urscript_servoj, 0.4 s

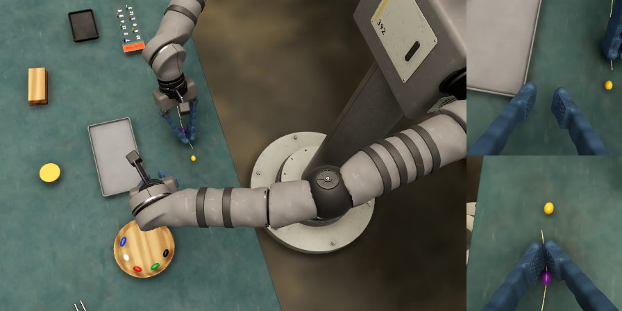R joints 71 29 -85 80 -105 78 -79, 565 -42 16, -9 45 -89, 98 20 0, 0. L joints 83 11 -106 34 -69 86 -102, 678 59 48, -13 -53 -84, -99 2 14, 20. Camera 752 478 1203, -22 -34 -92, -94 33 10
servoj([1.2347, 0.5071, -1.4843, 1.3937, -1.8326, 1.3614, -1.3764]) # right
rq_move(255) # right
servoj([1.4472, 0.1998, -1.8587, 0.5995, -1.2105, 1.4937, -1.7734]) # left
rq_move(214) # left

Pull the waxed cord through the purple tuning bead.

servoj([1.1415, 0.5810, -1.3981, 1.5310, -1.8850, 1.1969, -1.0451]) # right
